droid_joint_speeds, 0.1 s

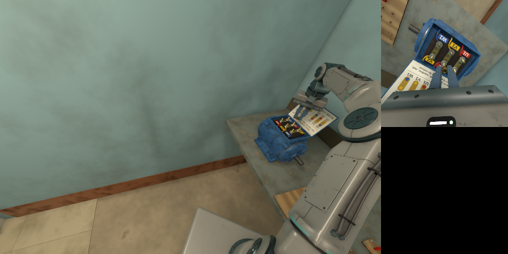R joints 24 49 33 58 -24 79 -161, 699 -103 254, 0 0 -100, 27 96 0, 12. Torso joints 545. Base. Camera -2 180 749, 64 26 -73, 38 -92 0

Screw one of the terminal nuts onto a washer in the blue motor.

[-0.16, 0.44, 0.35, -0.62, -0.46, 0.30, -0.57, 1.00, 0.004, 0.000, 0.000, 0.00]
